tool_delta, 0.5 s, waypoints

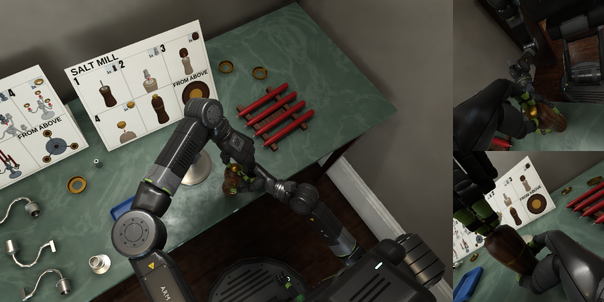R 75 994 352, -93 34 -17, -18 0 98, 38, tips 15 20 124, 24 72 125, 6 74 125, -10 43 56, -22 42 51. L 74 878 353, -1 100 0, -92 -1 38, 22, tips 15 -28 124, 24 -65 126, 7 -64 125, -10 -41 65, -22 -39 60. Base. Camera 1055, 5 91 41, 100 -6 0

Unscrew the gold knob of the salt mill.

R500500501500499500485t503535488i499481495m500483494r500499500l500500500 L501502501499500429482t502479493i498514496m499510495r500500495l502500495 B500500500
